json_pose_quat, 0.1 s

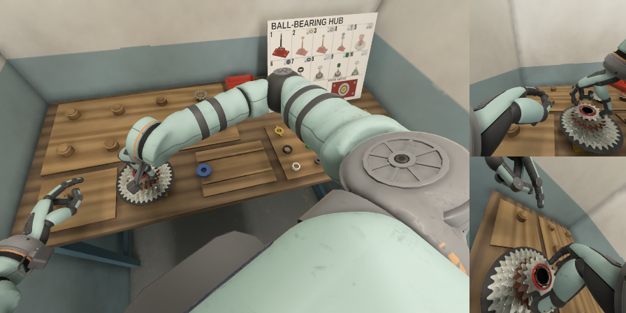R 429 -8 95, -1 1 -100, 90 43 -1, 37, tips 12 6 99, 12 73 99, 5 37 53. L 388 110 137, 17 -68 -71, -98 -5 -19, 0, tips 28 -65 80, 24 -92 101, 4 -34 54. Base. Camera 95 -42 577, 41 -34 -84, -58 -81 5
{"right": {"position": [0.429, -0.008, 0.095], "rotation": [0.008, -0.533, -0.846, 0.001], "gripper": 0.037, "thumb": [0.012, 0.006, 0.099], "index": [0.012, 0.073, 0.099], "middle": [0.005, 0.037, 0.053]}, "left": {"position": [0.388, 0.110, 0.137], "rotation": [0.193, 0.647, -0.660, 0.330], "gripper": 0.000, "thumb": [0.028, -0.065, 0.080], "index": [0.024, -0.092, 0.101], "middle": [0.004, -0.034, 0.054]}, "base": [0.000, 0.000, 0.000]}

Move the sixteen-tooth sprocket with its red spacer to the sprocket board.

{"right": {"position": [0.430, -0.007, 0.100], "rotation": [0.015, -0.524, -0.852, 0.000], "gripper": 0.022, "thumb": [0.013, 0.013, 0.098], "index": [0.013, 0.065, 0.098]}, "left": {"position": [0.387, 0.110, 0.137], "thumb": [0.027, -0.066, 0.080]}}
